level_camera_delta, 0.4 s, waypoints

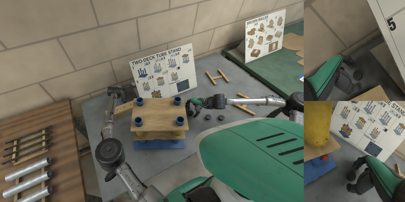R 210 736 484, -13 99 -7, -43 1 90, 54, tips 15 12 124, 24 81 125, 7 81 125, -10 40 66, -22 39 60. L -219 737 602, 12 99 6, 43 0 -90, 54, tips 15 -12 124, 24 -81 125, 6 -81 125, -10 -40 66, -21 -39 59. Base. Camera 770, -3 79 61, 100 4 0

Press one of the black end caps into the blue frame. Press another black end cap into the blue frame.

R500508500500500500498t500503500i500498500m500498500r500500500l500500500 L500509500500500500498t500497500i500502500m500502500r500500500l500500500 B500500500
